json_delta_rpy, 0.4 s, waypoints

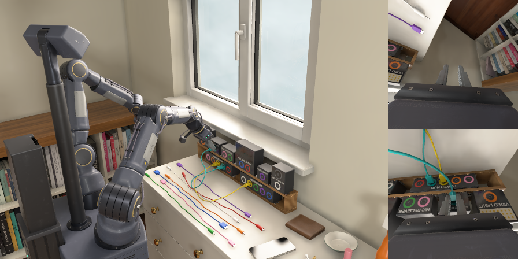R 650 136 117, 53 0 -85, -1 100 -1, 13. L 474 375 156, 47 28 -84, -50 86 0, 24. Base. Camera -311 -1281 927, 48 79 -39, 84 -54 -4

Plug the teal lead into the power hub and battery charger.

{"right": {"position": {"x": 14.3, "y": -0.4, "z": 4.0}, "rotation": {"roll": 0.3, "pitch": -2.7, "yaw": 0.4}, "grip": 0.00}, "left": {"position": {"x": 0.6, "y": 0.1, "z": -0.3}, "rotation": {"roll": 0.0, "pitch": 0.1, "yaw": 0.0}}, "base": {"forward": 0.1, "left": 0.0, "turn_left": 0.0}}
